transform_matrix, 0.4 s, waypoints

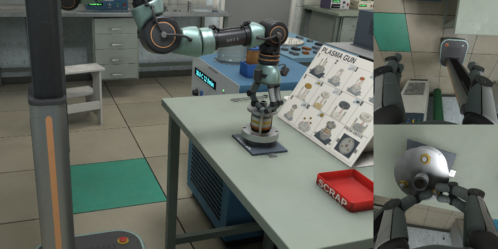R 495 -323 121, 0 0 -100, 33 -95 0, 4, tips 0 -14 129, 12 7 131, -12 9 130. L 276 290 225, 0 0 -100, 0 -100 0, 126, tips 0 75 145, 12 -74 147, -12 -74 147. Base. Camera -104 -1403 554, 30 88 -37, 95 -30 4
right matrix: 0.946 0.325 -0.002 0.495 0.325 -0.946 0.001 -0.323 -0.001 -0.002 -1.000 0.121; gripper: 0.004; thumb: 0.000 -0.014 0.129; index: 0.012 0.007 0.131; middle: -0.012 0.009 0.130
left matrix: 1.000 -0.002 -0.005 0.276 -0.002 -1.000 -0.001 0.290 -0.005 0.001 -1.000 0.225; gripper: 0.126; thumb: 0.000 0.075 0.145; index: 0.012 -0.074 0.147; middle: -0.012 -0.074 0.147
base: 0.000 0.000 0.000

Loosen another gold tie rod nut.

right matrix: 0.834 0.552 -0.003 0.495 0.552 -0.834 0.000 -0.322 -0.002 -0.001 -1.000 0.121; gripper: 0.000; thumb: 0.000 -0.007 0.126; index: 0.012 0.002 0.128; middle: -0.012 0.002 0.127
